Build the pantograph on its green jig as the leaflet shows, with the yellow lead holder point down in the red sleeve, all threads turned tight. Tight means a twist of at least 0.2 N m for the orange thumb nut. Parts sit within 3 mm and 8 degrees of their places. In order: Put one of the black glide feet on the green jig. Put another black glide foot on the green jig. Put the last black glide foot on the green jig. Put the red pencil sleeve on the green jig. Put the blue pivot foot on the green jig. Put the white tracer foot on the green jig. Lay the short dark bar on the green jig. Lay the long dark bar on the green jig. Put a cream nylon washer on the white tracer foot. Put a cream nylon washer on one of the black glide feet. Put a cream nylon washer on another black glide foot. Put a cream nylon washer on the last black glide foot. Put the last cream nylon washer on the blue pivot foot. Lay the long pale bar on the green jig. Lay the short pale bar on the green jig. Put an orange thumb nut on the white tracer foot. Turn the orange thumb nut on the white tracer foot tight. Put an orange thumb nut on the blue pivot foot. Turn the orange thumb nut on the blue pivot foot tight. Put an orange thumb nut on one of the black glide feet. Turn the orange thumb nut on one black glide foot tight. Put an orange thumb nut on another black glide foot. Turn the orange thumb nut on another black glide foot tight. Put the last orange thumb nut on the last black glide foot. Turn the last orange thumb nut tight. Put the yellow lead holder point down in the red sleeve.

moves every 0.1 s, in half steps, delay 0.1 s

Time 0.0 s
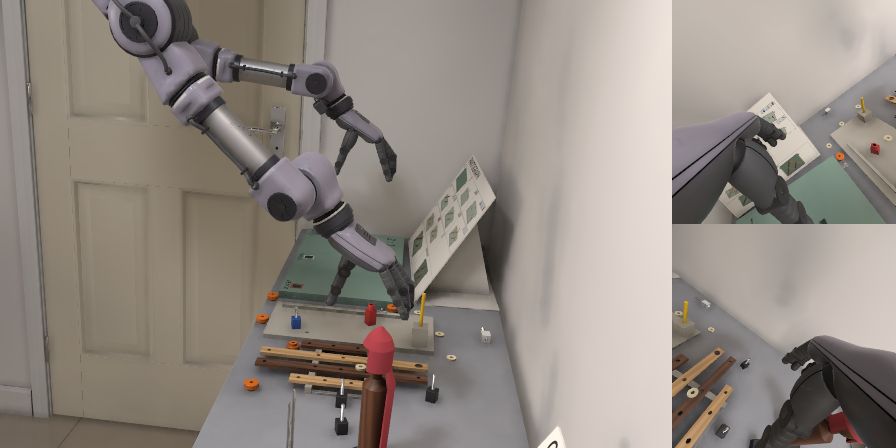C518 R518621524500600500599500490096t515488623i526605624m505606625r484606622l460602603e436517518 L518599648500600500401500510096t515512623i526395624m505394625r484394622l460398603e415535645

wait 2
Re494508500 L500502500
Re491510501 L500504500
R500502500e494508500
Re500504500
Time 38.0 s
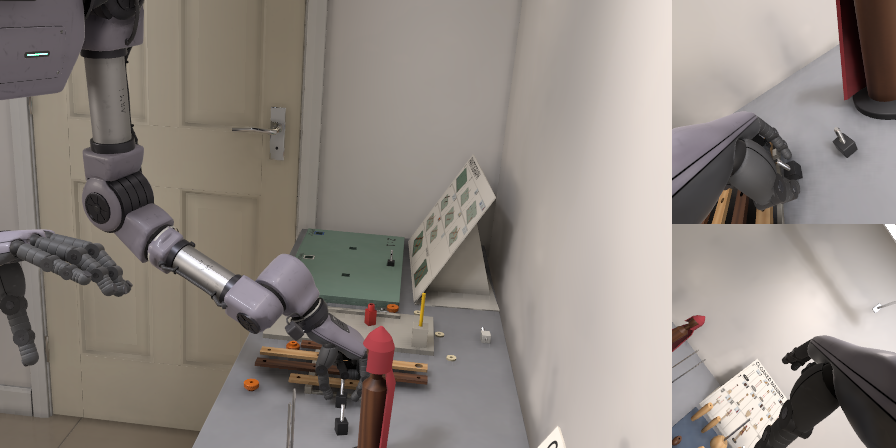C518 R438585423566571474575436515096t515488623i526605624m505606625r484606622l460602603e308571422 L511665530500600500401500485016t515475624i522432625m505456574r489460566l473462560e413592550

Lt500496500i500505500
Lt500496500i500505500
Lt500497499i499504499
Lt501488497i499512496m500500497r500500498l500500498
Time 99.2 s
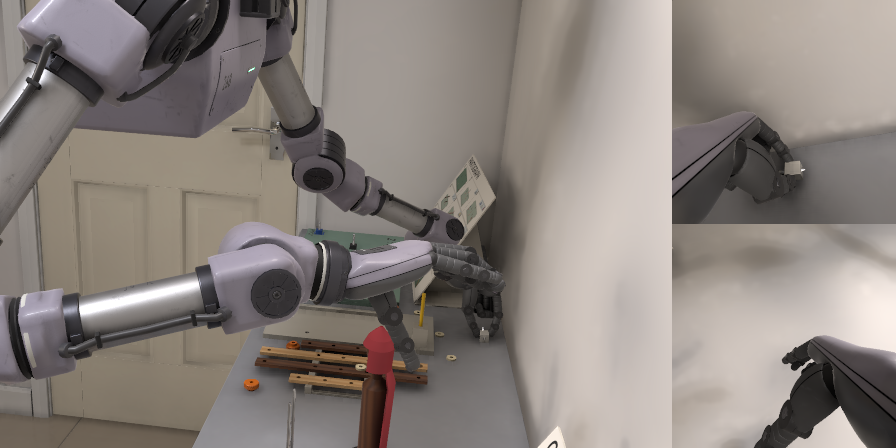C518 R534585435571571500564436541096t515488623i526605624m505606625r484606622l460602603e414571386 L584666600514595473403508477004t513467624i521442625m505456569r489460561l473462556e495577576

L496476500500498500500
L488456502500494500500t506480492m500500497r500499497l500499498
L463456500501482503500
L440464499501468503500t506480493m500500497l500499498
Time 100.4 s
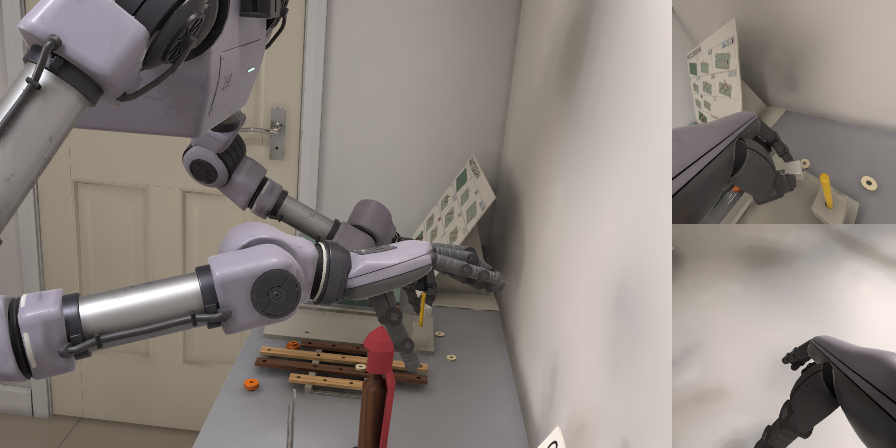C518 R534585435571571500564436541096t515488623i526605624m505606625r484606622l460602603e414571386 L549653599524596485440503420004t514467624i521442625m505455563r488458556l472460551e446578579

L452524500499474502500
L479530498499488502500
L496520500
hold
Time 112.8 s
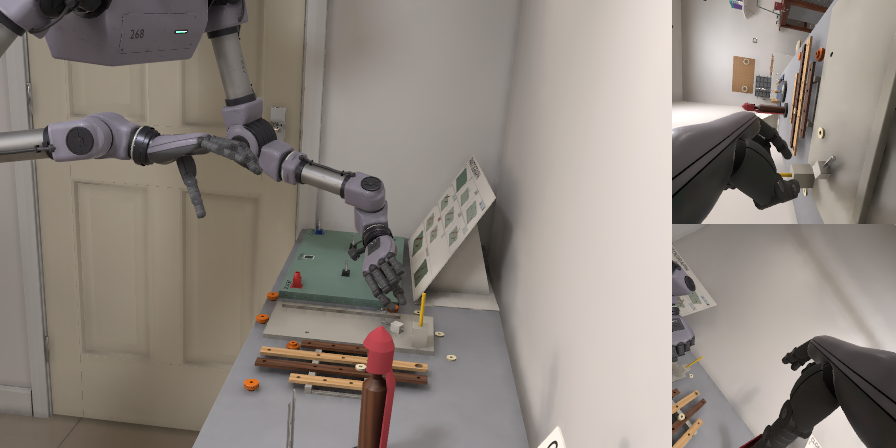C518 R458585549566571474575436514096t515488623i526605624m505606625r484606622l460602603e328571550 L538652599558568455544520587016t515475624i522432626m505457574r489460566l473463559e455590669

L500546500502500501500
L500544500
L500538500
L500526500
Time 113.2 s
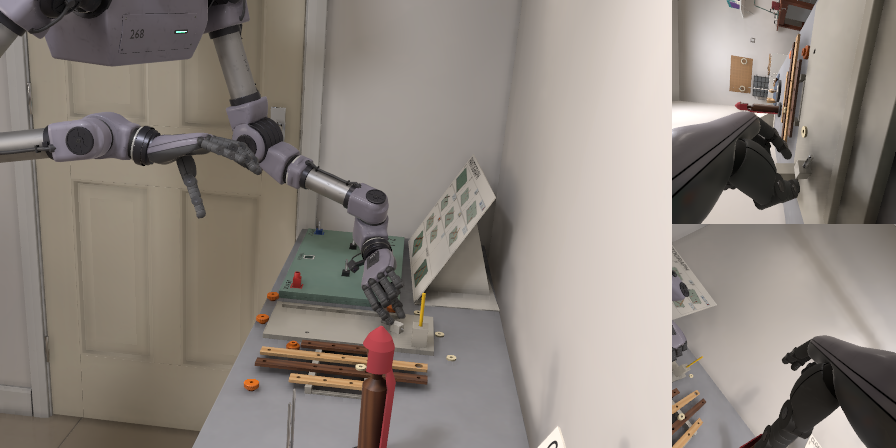C518 R458585549566571474575436514096t515488623i526605624m505606625r484606622l460602603e328571550 L538661599558569455544520587016t515475624i522432626m505457574r489460566l473463559e459589666

L500514500
L500504500
Lt500501500
hold
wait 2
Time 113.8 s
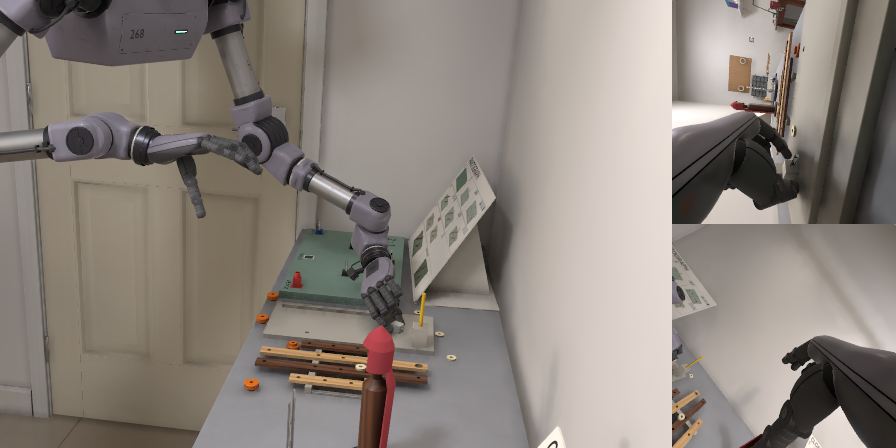C518 R458585549566571474575436514096t515488623i526605624m505606625r484606622l460602603e328571550 L538664599558569456544520587015t514475624i522432626m505457574r489460566l473463559e462588665

Lt501497500i500503500
Lt501494500i500507500
Lt501490500i499510500
Lt501495499i500505499
Lt501488497i499511496m500500497r500500498l500500498
Lt502486495i499514494r500500497
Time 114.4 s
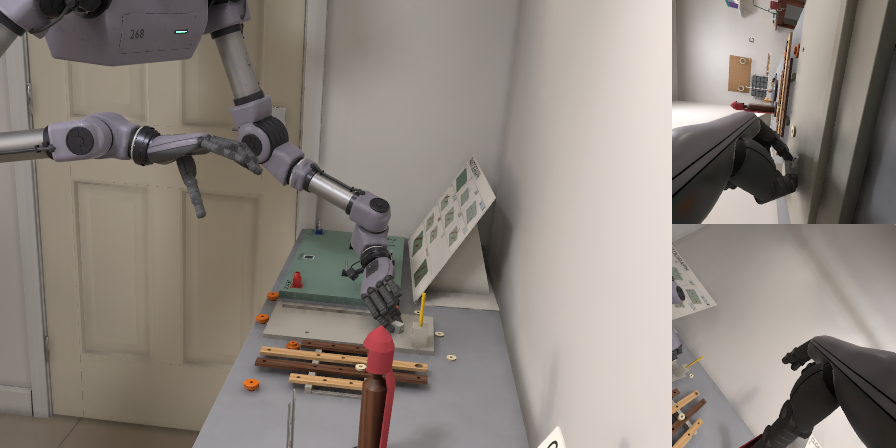C518 R458585549566571474575436514096t515488623i526605624m505606625r484606622l460602603e328571550 L538665599558569456544520588006t515469624i522439626m505457574r489460566l473463559e462588665

Lm500500497l500500497
Lt502486496i499514495m500500497r500500497
Lm500500497r500500497l500500498
Lm500500497l500500498
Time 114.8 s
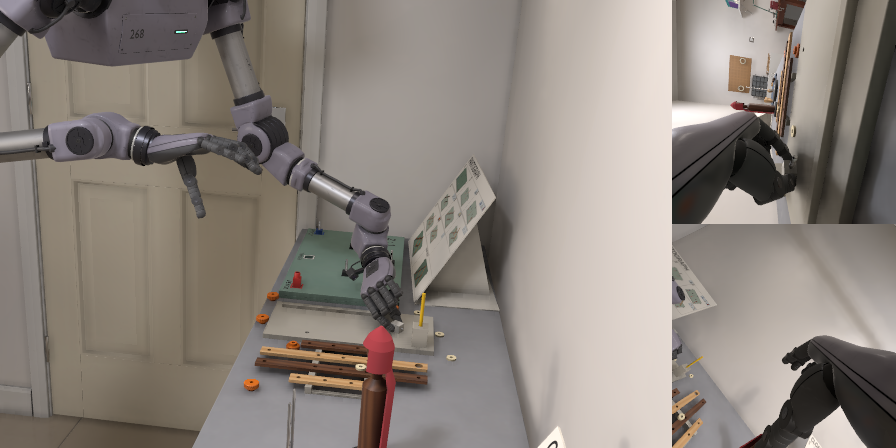C518 R458585549566571474575436514096t515488623i526605624m505606625r484606622l460602603e328571550 L538665599557569456544520587004t514467623i522440625m505457571r489460562l473463556e462588665

Lt503486495i499515494m500500497r500500497l500500498
L499486502t504485495m500500497l500500498
L498462504i499516494m500500497r500499497l500499498
L488442523507496509500t504484495i499516493m500500497l500499498
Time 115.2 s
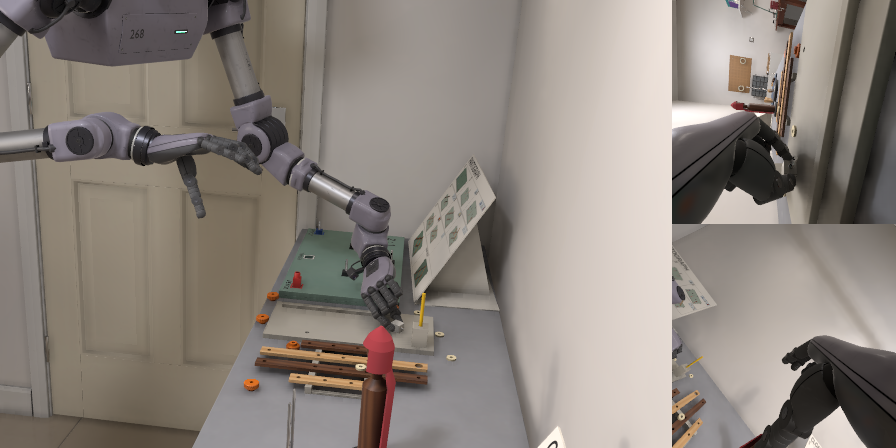C518 R458585549566571474575436514096t515488623i526605624m505606625r484606622l460602603e328571550 L538663599557569455544520587003t514466623i522440625m505457567r489460559l473463554e461588665

L473438556519488523500i499517493m500499498
L458446587527482535500t504482494i499519492m500499498r500499499l500499499
L450460603530480543500m500499499l500499499
L449470609531478547500m500499499r500499499
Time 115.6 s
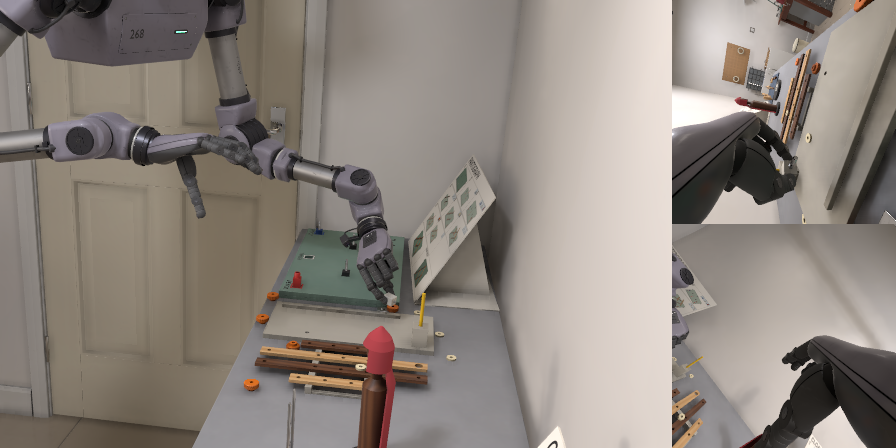C518 R458585549566571474575436514096t515488623i526605624m505606625r484606622l460602603e328571549 L532652610549581468535515592004t514467624i522440625m505456564r488459557l473462552e448591674

L453482604529478546500r500499499l500499499
L459492596523480544500
L463498584520482541500
L473504567515486532500
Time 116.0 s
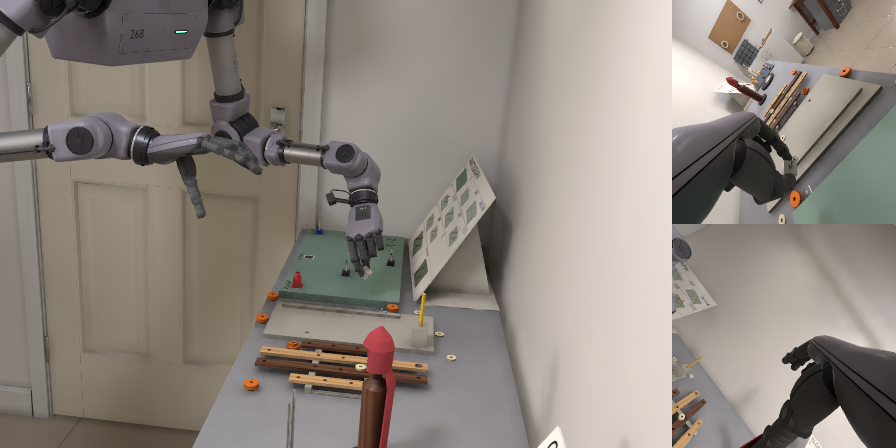C518 R458585549566571474575436514096t515488623i526605624m505606625r484606622l460602603e328571549 L521648633522597491517505598004t514467624i522440625m505455563r488457556l472460551e443589689

L478510549509490525500
L485512531507494516500
L494506515
hold
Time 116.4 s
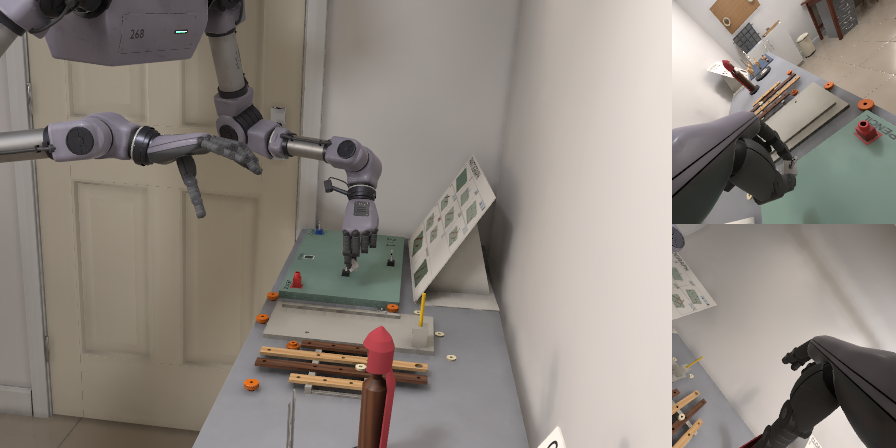C518 R458585550566571474575436514096t515488623i526605624m505606625r484606622l460602603e328571549 L515649644505600500509500600004t514467624i522440625m505455563r488457556l472460551e445587697

hold
hold
B500499500
B500498501
B500498501
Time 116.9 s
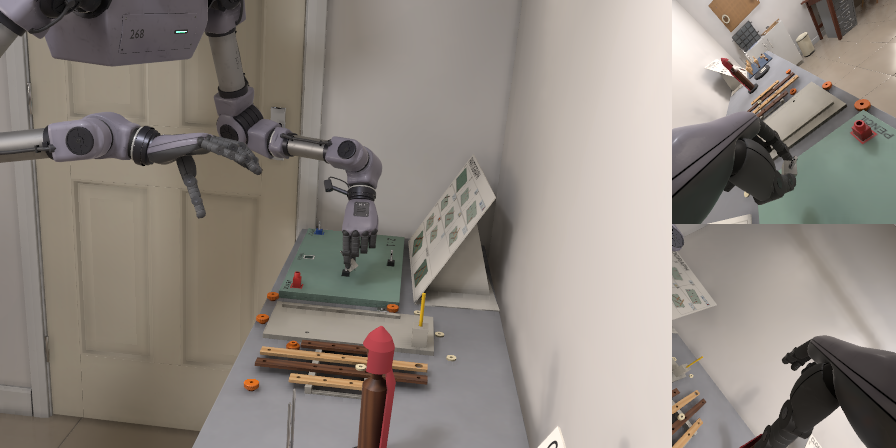C518 R458585549566571474575436514096t515488623i526605624m505606625r484606622l460602603e328571549 L515649644504600500509499600004t514467624i522440625m505455563r488457556l472460551e445587697

hold
hold
Lt505481493
hold
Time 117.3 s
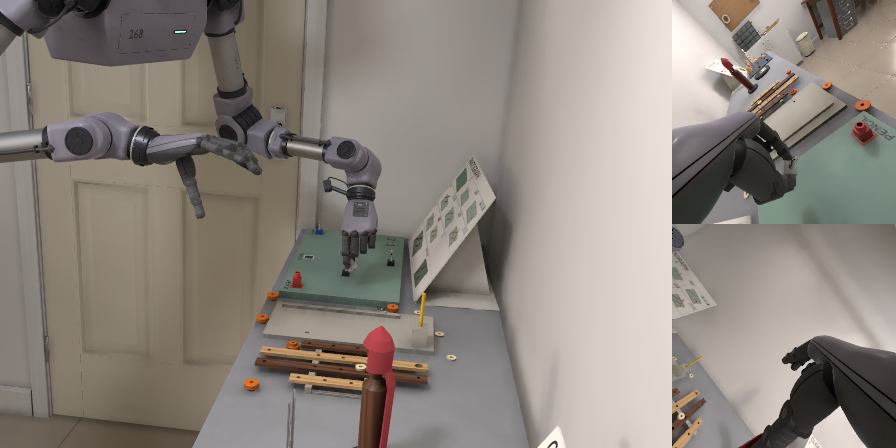C518 R458585549566571474575436514096t515488623i526605624m505606625r484606622l460602603e328571549 L515650644504600500508499600004t514467624i522440625m505455563r488457556l472460551e444587697

hold
L490492520503496510500
L479486541506490522500
L468488569512486535500
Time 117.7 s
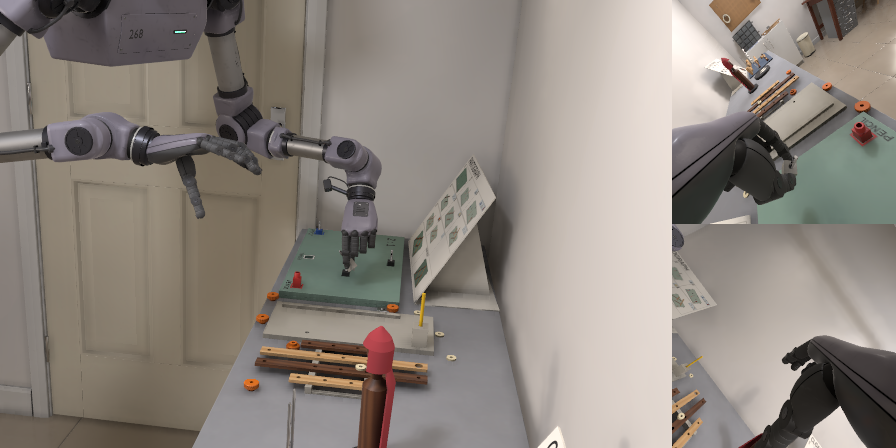C518 R458585549566571474575436515096t515488623i526605624m505606625r484606622l460602603e328571549 L514649645502600501507499600004t514466623i522440625m505455563r488457556l472460551e445586698

L461494590514482545500
L455500605514480551500
L452506612512478555500
L454510607511480552500
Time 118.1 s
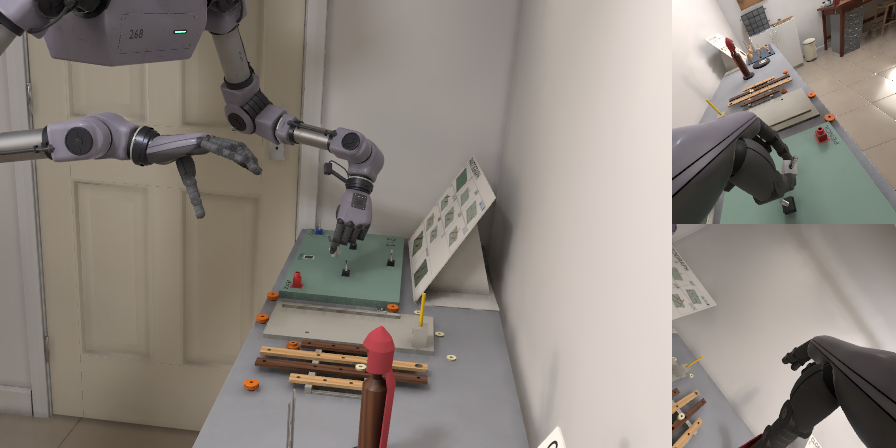C518 R458585549566571474575436515096t515488623i526605624m505606625r484606622l460602603e328571549 L505647663472596508497490599004t514466623i522440625m505455563r488457556l472460551e448578712

L458516597508482549500
L465520581505484541500
L474526565504488532500
L483532541503492519500
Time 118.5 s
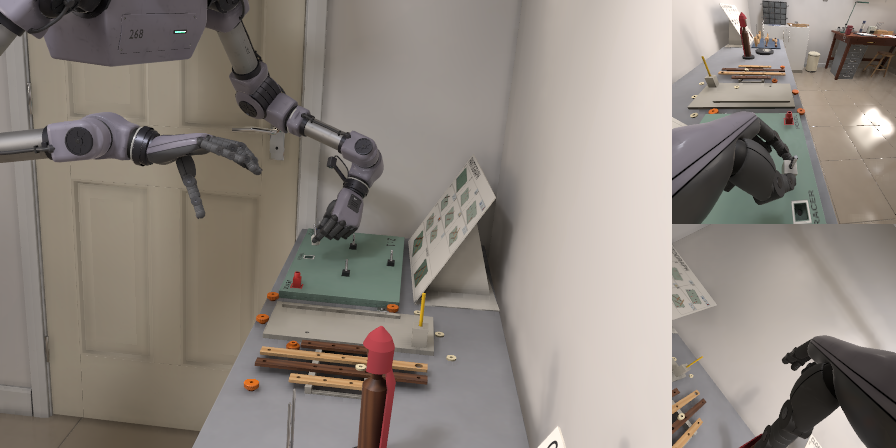C518 R458585549566571474575436514096t515488623i526605624m505606625r484606622l460602603e328571549 L495650683440579507488482598004t514466623i522440625m505455563r488457556l472460551e453572720

L492534514501498507500
L497524501501500503500
L500510500
hold
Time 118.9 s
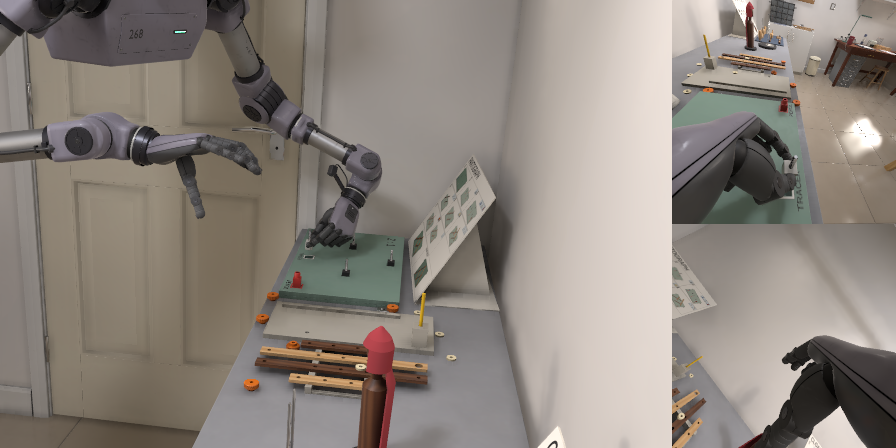C518 R458585549566571474575436514096t515488623i526605624m505606625r484606622l460602603e328571549 L492656689432573506486480597004t514466623i522440625m505455563r488457556l472460551e456574716

hold
hold
hold
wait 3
L498510506511500489500
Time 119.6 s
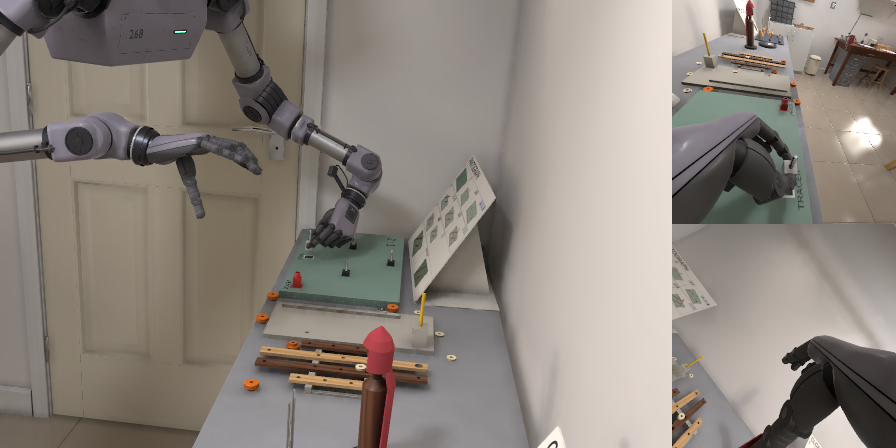C518 R458585549566571474575436514096t515488623i526605624m505606625r484606622l460602603e328571549 L492656689432573506486479597004t514466623i522440625m505455563r488457556l472460551e456574716

L495518511520500478500
L494518510521500474500
L496516509517498479500
L498512504509498489500
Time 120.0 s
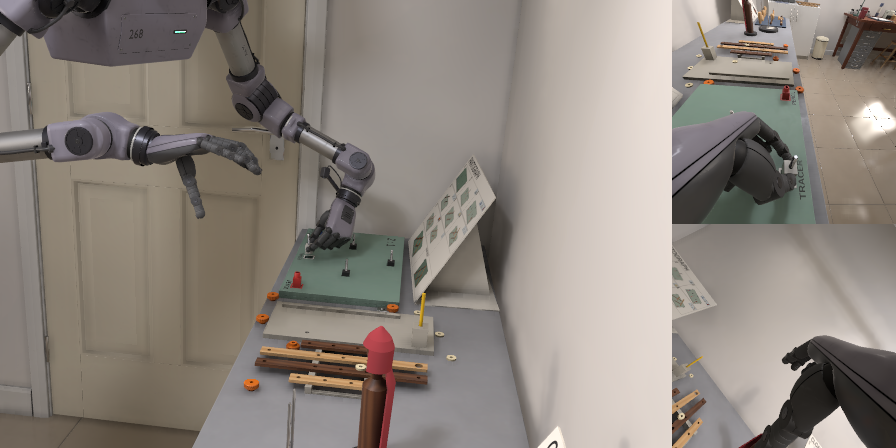C518 R458585549566571474575436514096t515488623i526605624m505606625r484606622l460602603e328571549 L491659691442580515483470594004t514466623i522440625m505455563r488457556l472460551e450573719

L500508500t506481493
L501506498501500498500
hold
L496502498
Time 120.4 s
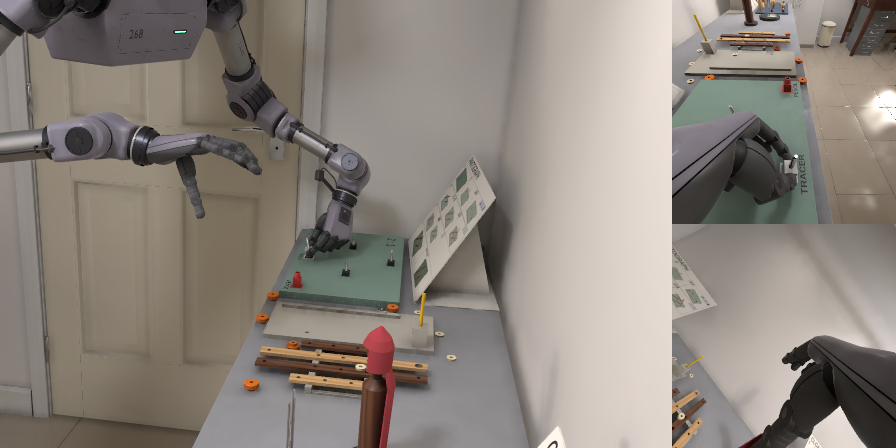C518 R458585549566571474575436514096t515488623i526605624m505606625r484606622l460602603e328571549 L492661691446582517480468593004t515466624i522440625m505455563r488457556l472460551e447574719

L494500498
L494500498
L496502498499500502500
L500504500493500508500
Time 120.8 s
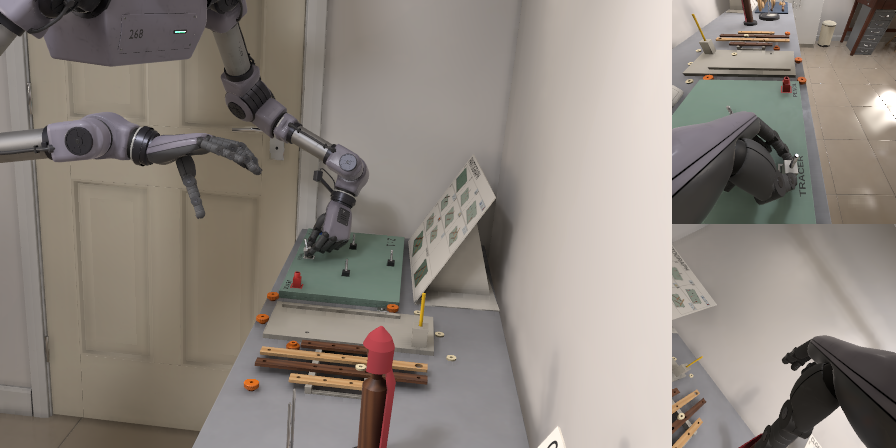C518 R458585549566571474575436514096t515488623i526605624m505606625r484606622l460602603e328571549 L491661691446582518480467592004t516467624i522440625m505455563r488457556l472460551e447574719

L504506502487500516500
L507510505483500521500
L507512505483500521500
L505510504487500516500
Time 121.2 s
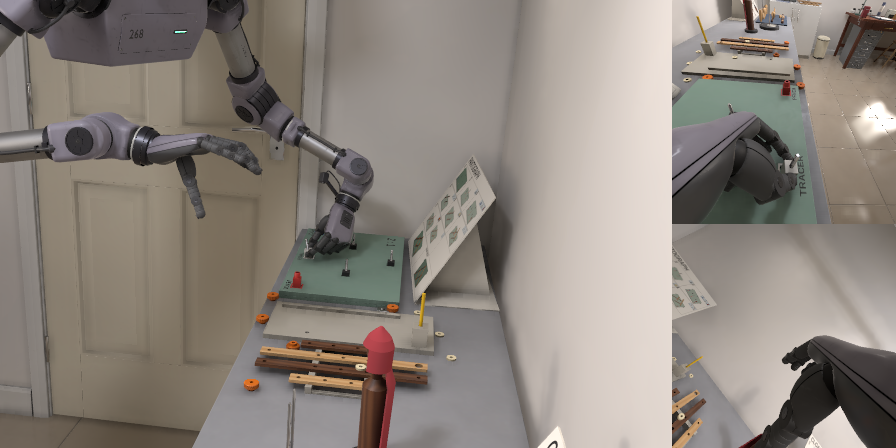C518 R458585549566571474575436514096t515488623i526605624m505606625r484606622l460602603e328571549 L491663691438578511483473595004t516466624i522440625m505455563r488457556l472460551e453576715

L503508503494500509500
L502504501498500504500
hold
hold
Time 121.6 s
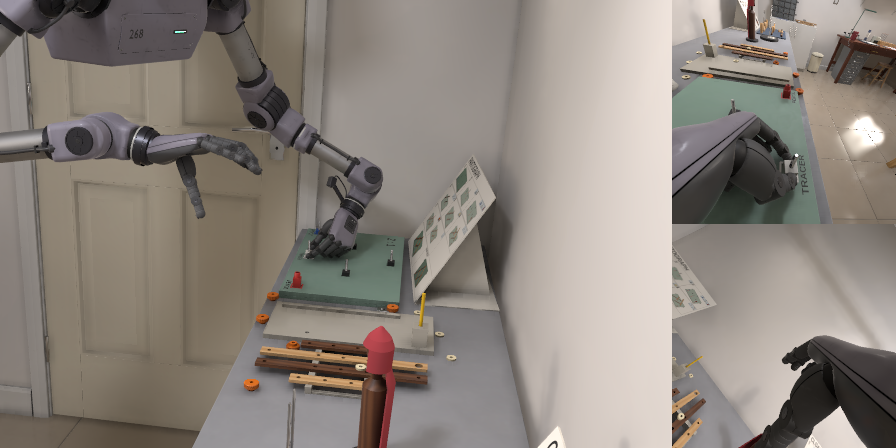C518 R458585549566571474575436514096t515488623i526605624m505606625r484606622l460602603e328571549 L492664692432573506485478596004t516466624i522440625m505455563r488457556l472460551e459577709

Lt503486495i499514494
Lt501495499i500505499
Lt500501500i500499500
hold
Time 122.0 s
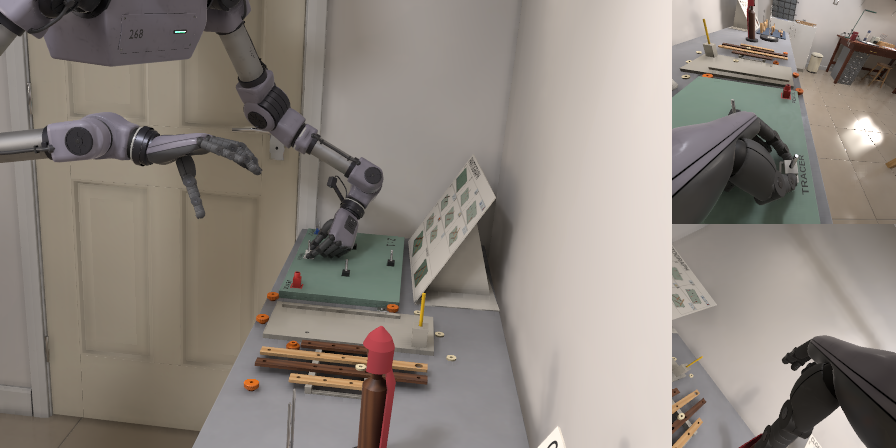C518 R458585549566571474575436514096t515488623i526605624m505606625r484606622l460602603e328571549 L492664692432573506485478596005t515468624i522440625m505455563r488457556l472460551e459577709

Li500499500
Lt501500500i500499500
Lt501502500i501496500
Lt501506500i501492500m500501503r500501503l500501502
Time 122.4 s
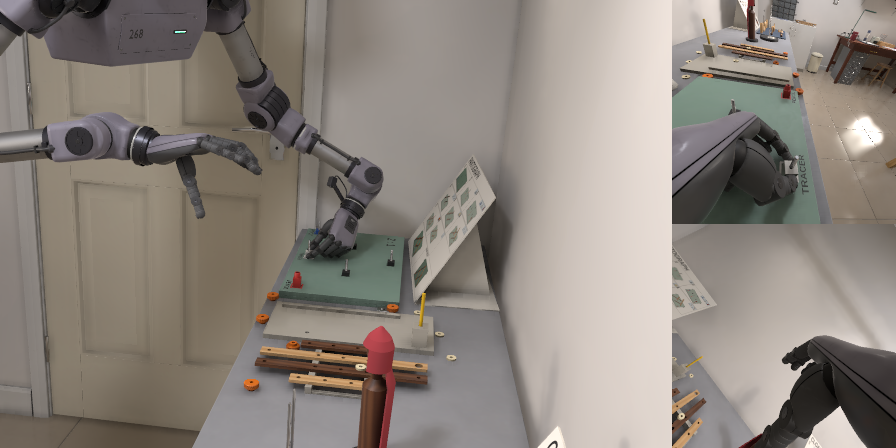C518 R458585549566571474575436514096t515488623i526605624m505606625r484606622l460602603e328571549 L492664692432573506485478596007t515469624i522439625m505455563r488457556l472460551e459577709

Lt500508500i501491501m500501506r500501505l500501504
Lt499505500i501490501r500501505l500501505
Li501491501m500500506r500501506l500501505
Li501491501m500500506r500501505l500501504
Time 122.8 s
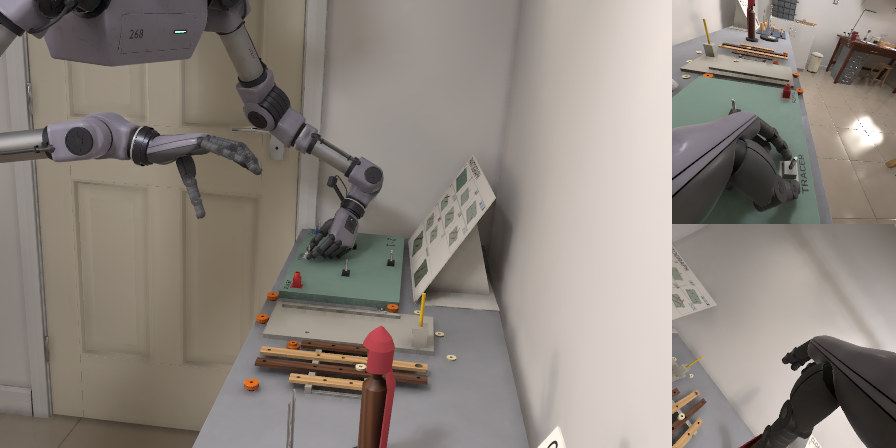C518 R458585549566571474575436514096t515488623i526605624m505606625r484606622l460602603e328571549 L492664692432573506485478596016t515476624i522434624m505456568r488458560l473461555e459577709

L501498498i501492502r500501504l500501503
L501478498
L502456494501500498500m500500501r500501501l500500501
L512440475499502491500i500503500
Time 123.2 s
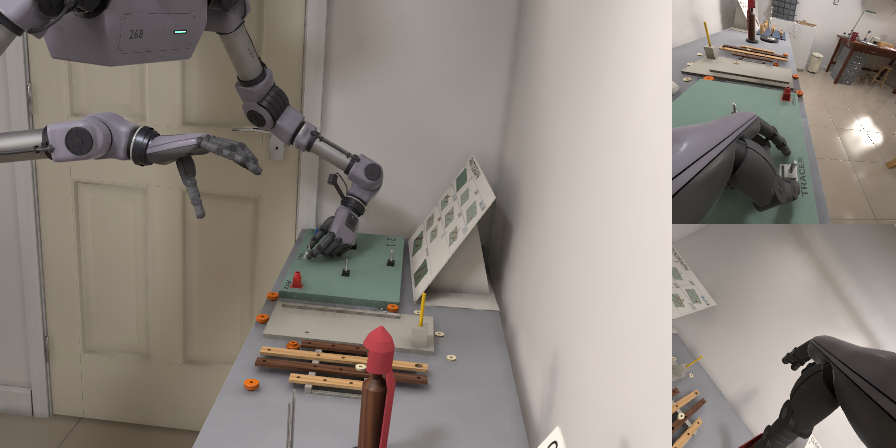C518 R458585549566571474575436514096t515488623i526605624m505606625r484606622l460602603e328571549 L492661692432573506485478596021t515476624i523426626m505456574r489460565l473462559e458576711

L527438444497502481500i499505499r500500501
L540452413495502474500i499505499
L547466396493504469500
L550480387492504467500
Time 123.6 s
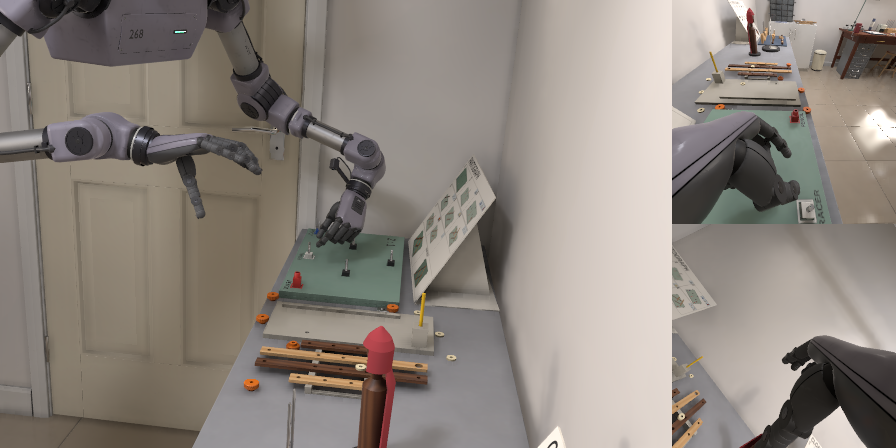C518 R458585549566571474575436514096t515488623i526605624m505606625r484606622l460602603e328571549 L499650678444583506484482597018t515476624i523430625m505456574r489460566l473462559e454573718

L549486390495504465500i500501500
L547492394495502465500
L543496405495502470500
L539500421495504474500
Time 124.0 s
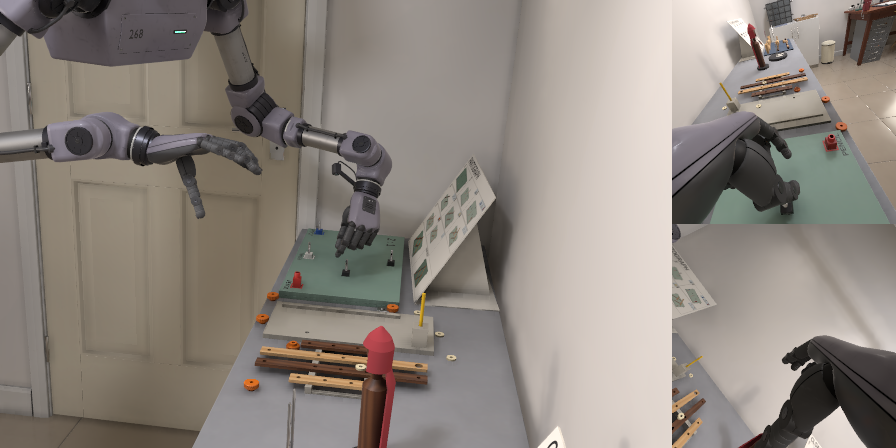C518 R458585549566571474575436514096t515488623i526605624m505606625r484606622l460602603e328571549 L510648656466594504483490598018t515476624i522431625m505456574r489460566l473462559e452581707

L532504433498504478500
L524508447499502482500
L515510463498500488500
L508508481499500493500
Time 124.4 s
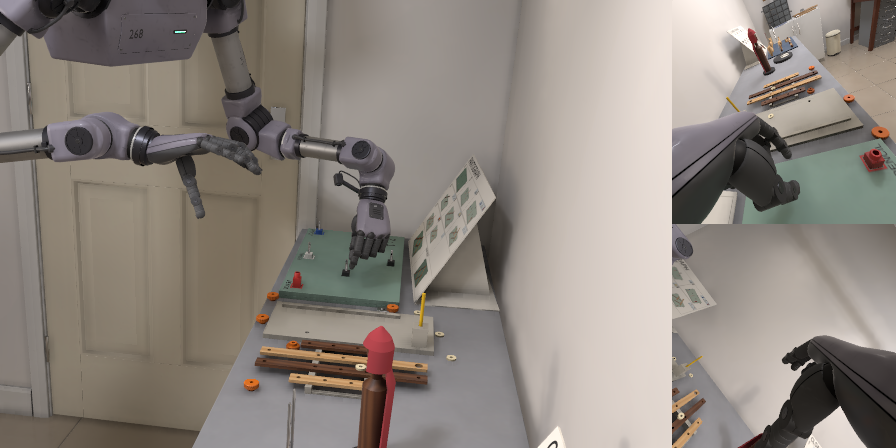C518 R458585549566571474575436514096t515488623i526605624m505606625r484606622l460602603e328571549 L517649643480598503484494599018t515476624i522431625m505456574r489460566l473462559e451587693

hold
hold
hold
L502500501 B500499500
B502493500
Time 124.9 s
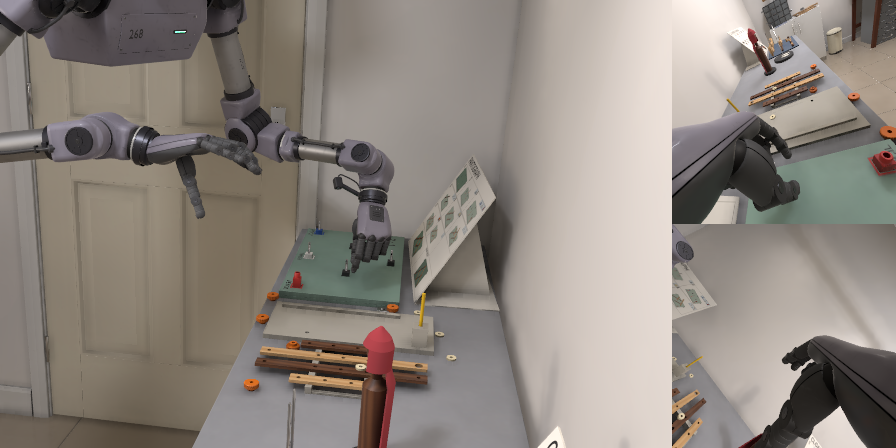C518 R458585549566571474575436514096t515488623i526605624m505606625r484606622l460602603e328571549 L518649641482598503484494599018t515476624i522431625m505456574r489460566l473462559e451587691

B505481500
B508467500
B511454500
B513445500
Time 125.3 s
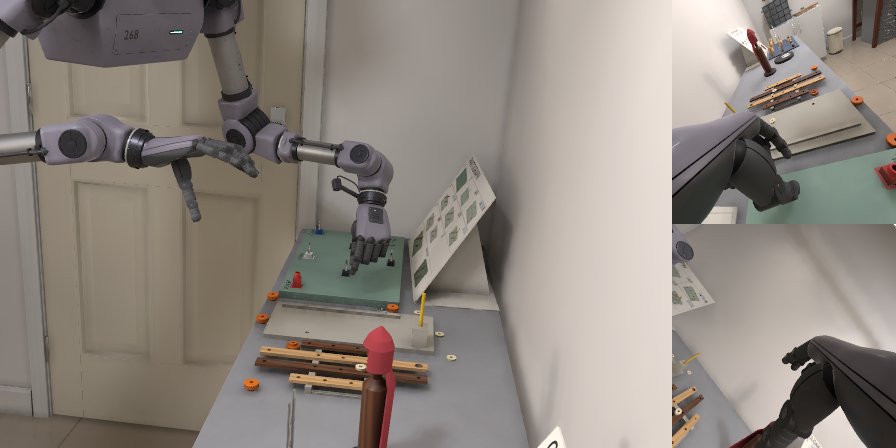C518 R457585542566571474575436514096t515488623i526605624m505606625r484606622l460602603e326571542 L517649635482598503484494599018t515476624i522431625m505456574r489460566l473462559e449587684

B515441500
B515440500
B514443500
B513447500
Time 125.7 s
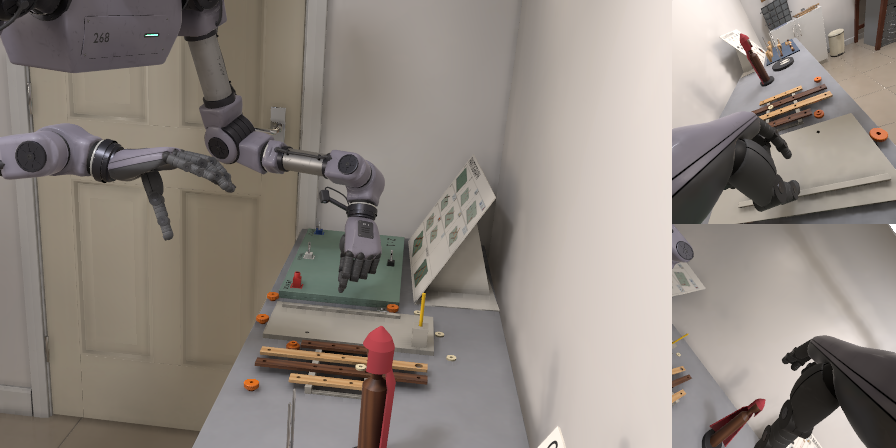C518 R450585518566571474575436515096t515488623i526605624m505606625r484606622l460602603e320571518 L510649610482598502484495599018t515476624i522431625m505456574r489460566l473462559e443587660

B511456500
B508469500
B505482500
hold
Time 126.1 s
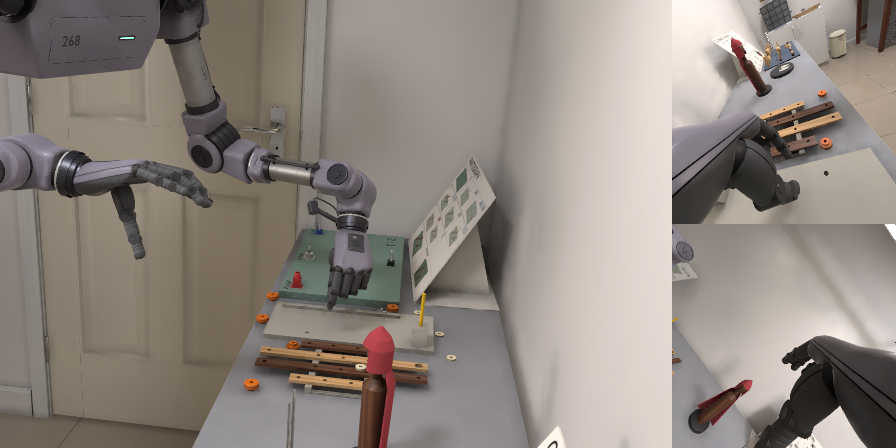C518 R446585498566571474575436515096t515488623i526605624m505606625r484606622l460602603e316571499 L505649590482598502484495599018t515476624i522431625m505456574r489460566l473462559e438587640

hold
hold
hold
hold
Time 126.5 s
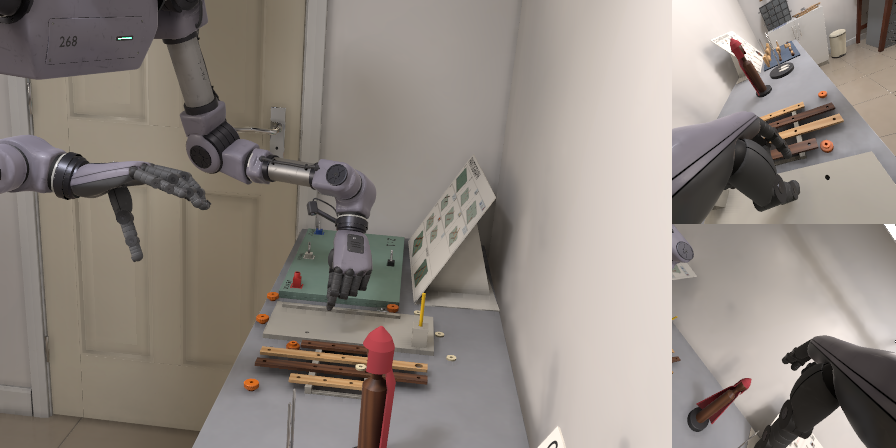C518 R445585498566571474575436514096t515488623i526605624m505606625r484606622l460602603e315571497 L505649590482598503484494599018t515476624i522431625m505456574r489460566l473462559e438587639

hold
hold
L507492483500500496500
L517484464497500490500
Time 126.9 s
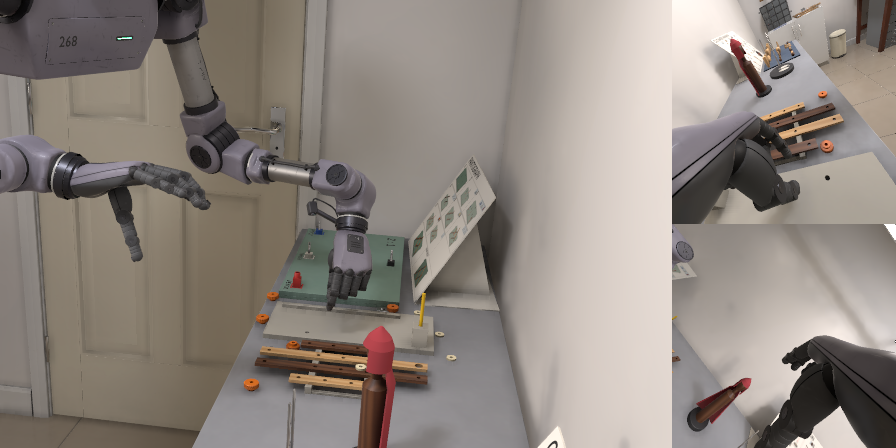C518 R445585497566571474575436514096t515488623i526605624m505606625r484606622l460602603e315571497 L505649590482598503484494599018t515476624i522431625m505456574r489460566l473462559e438587639

L526492441496502483500
L532508431496504479500
L528526438498502480500
L521538453498502484500
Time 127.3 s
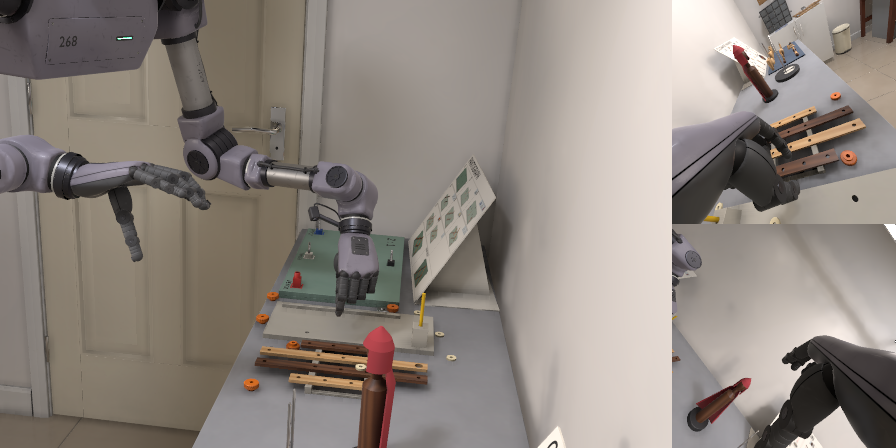C518 R445585497566571474575436514096t515488623i526605624m505606625r484606622l460602603e315571497 L511648579492600500485498599018t515476624i522431625m505456574r489460566l473462559e438589630

L510542476499500491500
L503536493
L500522500501500498500
hold
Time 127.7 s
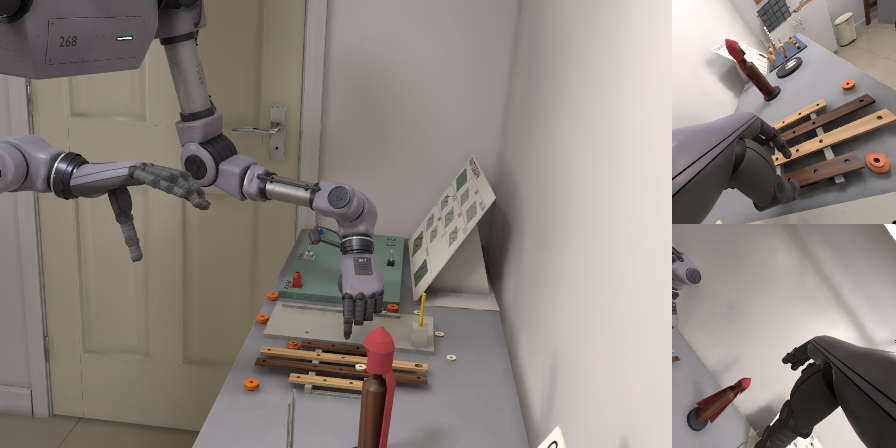C518 R445585497566571474575436514096t515488623i526605624m505606625r484606622l460602603e315571497 L514656573499600500485500599018t515476624i522431625m505456574r489460566l473462559e439590621

hold
hold
hold
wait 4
L499520502
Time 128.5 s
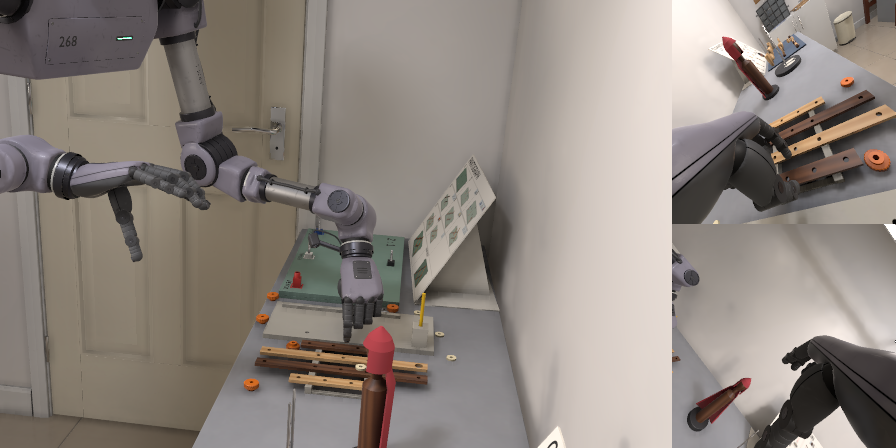C518 R445585497566571474575436514096t515488623i526605624m505606625r484606622l460602603e315571497 L514657573500600500485500599018t515476624i522431625m505456574r489460566l473462559e439590621

L499538502
L497540501
L500528500
L500516500500500500500
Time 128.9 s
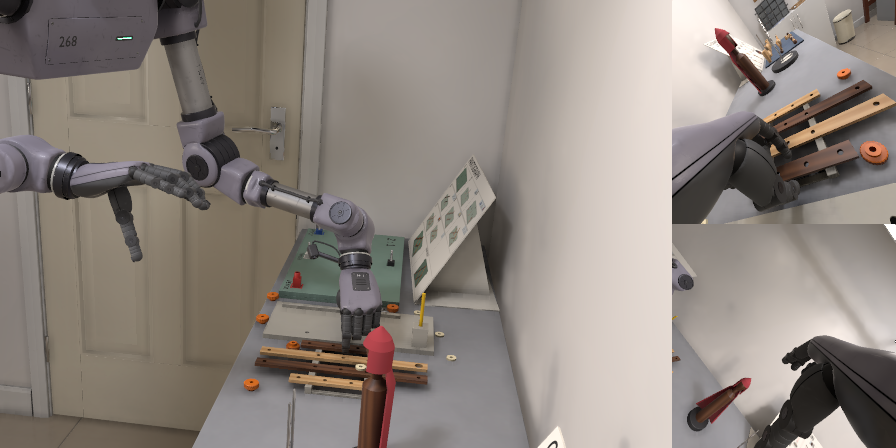C518 R445585497566571474575436514096t515488623i526605624m505606625r484606622l460602603e315571497 L514664573500600500485500599018t515476624i522431625m505456574r489460566l473462559e440590620

hold
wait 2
Lt500498500i500503500
Lt500494500i500504500
Lt500491500i500504500
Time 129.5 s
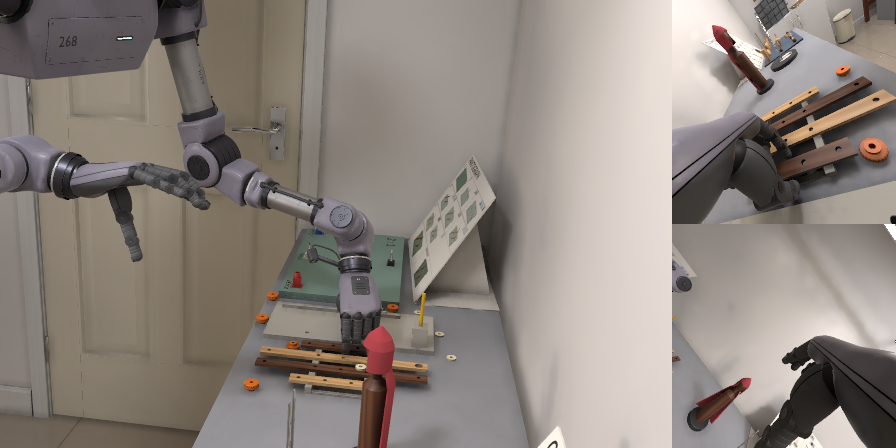C518 R445585497566571474575436514096t515488623i526605624m505606625r484606622l460602603e315571497 L514665573500600500485500599016t515475624i522433625m505456574r489460566l473462559e441590619

Lt500497500i500504500
Lt500497500i500504500
Li500503499
Lt501489497i499510497m500500498r500500498l500500498
Lt502481494i499516494m500500497r500500497
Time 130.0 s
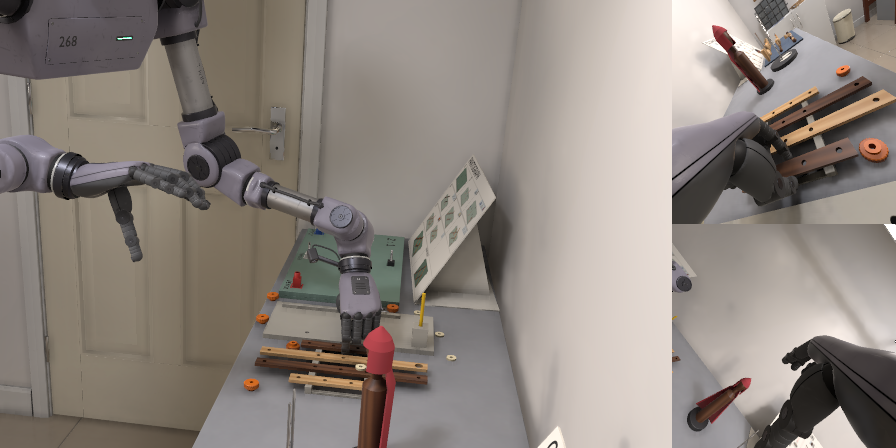C518 R445585497566571474575436514096t515488623i526605624m505606625r484606622l460602603e315571497 L514665573500600500485500599009t515470624i522437626m505456574r489460566l473462559e441590619

Lt503480493i499518493m500500497l500500497
Lt503480493i498519492m500500497r500500497
Li498520492m500500497r500500497l500500498
Lt504481494m500500497l500500498
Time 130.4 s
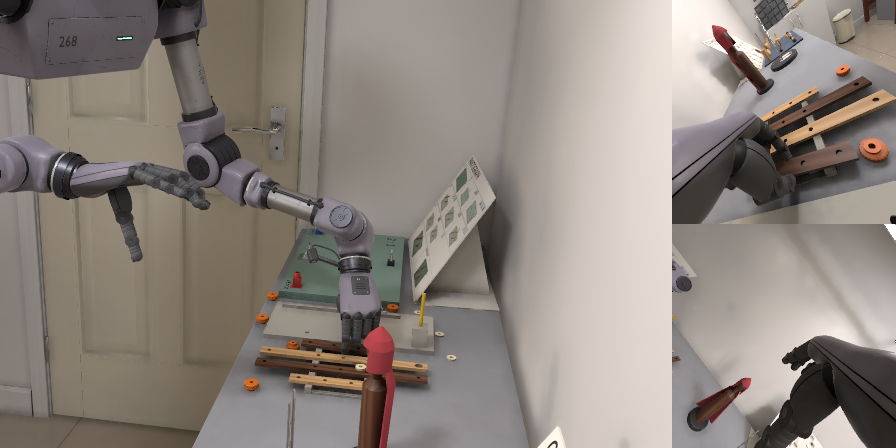C518 R445585497566571474575436514096t515488623i526605624m505606625r484606622l460602603e315571497 L514665573500600500485500599006t513468623i522437625m505456570r489460563l473462556e441590619

Lt505481494m500500497r500500497l500500498
L501486503
L500462506500496500500t506481493m500500497r500499497l500499498
L497446533500478500500
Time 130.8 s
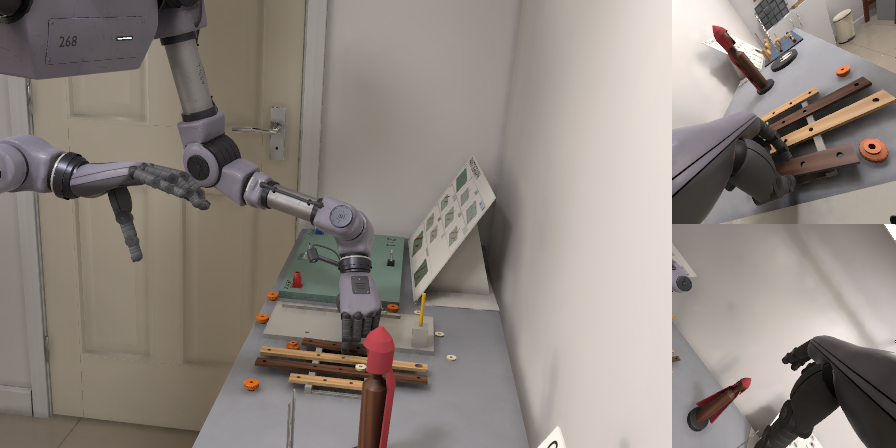C518 R445585497566571474575436514096t515488623i526605624m505606625r484606622l460602603e315571497 L514664573500600500485500599006t513468624i522438625m505456567r489460559l473462554e440590620

L494446573500452500500m500500497r500499498l500499498
L490454610499430502500
L488464629499418502500
L488472635500410500500m500499499r500499499l500499499
